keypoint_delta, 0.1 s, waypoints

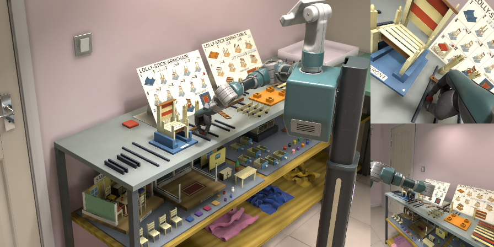R 80 1013 2033, 0 100 0, -75 0 66, 3, tips 15 33 124, 16 58 126, 7 44 69, -10 40 61, -21 39 55. Base. Camera 1037, 0 43 90, 100 -1 0

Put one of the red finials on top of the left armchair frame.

R487453496497499504503499497t501505499i501495498m500500498r500501498l500501498 B500501500
